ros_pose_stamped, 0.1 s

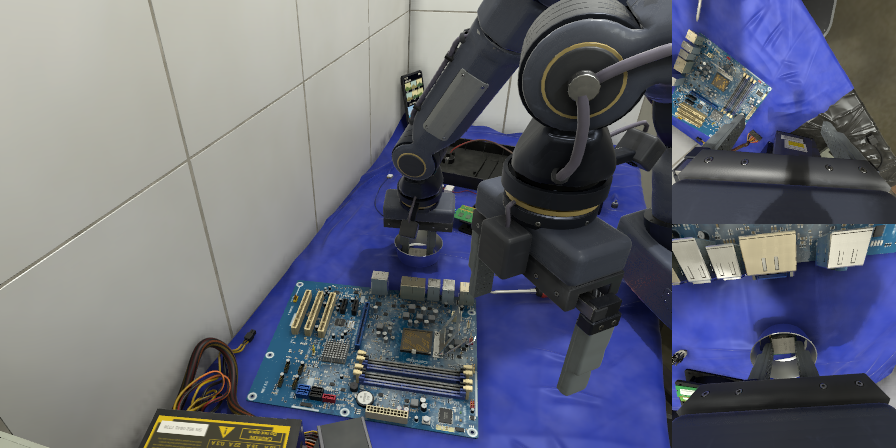R 361 -415 19, -13 -20 -97, 84 -55 0, 31. L 476 -35 231, 0 0 -100, 0 100 0, 110. Camera 716 195 546, -26 -79 -56, -93 35 -5
right_pose: {position: {x: 0.3608, y: -0.4147, z: 0.0194}, orientation: {x: 0.874, y: 0.471, z: -0.105, w: 0.058}}
right_gripper: {position: 0.0310}
left_pose: {position: {x: 0.4755, y: -0.0351, z: 0.2307}, orientation: {x: 0.000, y: -1.000, z: -0.001, w: 0.001}}
left_gripper: {position: 0.1100}

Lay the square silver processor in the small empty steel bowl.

right_pose: {position: {x: 0.3609, y: -0.4147, z: 0.0195}, orientation: {x: 0.874, y: 0.471, z: -0.105, w: 0.058}}
right_gripper: {position: 0.0460}
left_pose: {position: {x: 0.4755, y: -0.0350, z: 0.2307}, orientation: {x: 0.000, y: -1.000, z: 0.000, w: 0.000}}
